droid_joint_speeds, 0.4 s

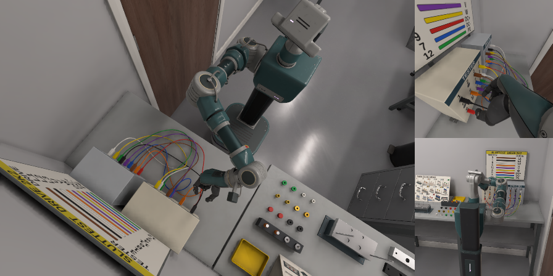R joints 111 6 -100 73 -111 107 -18, 662 10 204, 59 7 -80, 0 -100 -8, 18, tips 15 24 124, 15 70 126, 6 43 74, -10 40 66, -22 39 60. Torso joints 599. Base. Camera 704 -1 1003, -28 -11 -95, -55 84 6

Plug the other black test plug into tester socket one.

[0.58, 0.08, -0.33, 0.59, 0.69, -0.09, 0.41, 0.81, 0.000, 0.000, 0.000, 0.000, 0.000, 0.000, 0.000, 0.000, 0.000, 0.000, 0.000, 0.000, 0.000, 0.000, 0.000, -0.002, 0.000, 0.000, 0.000]
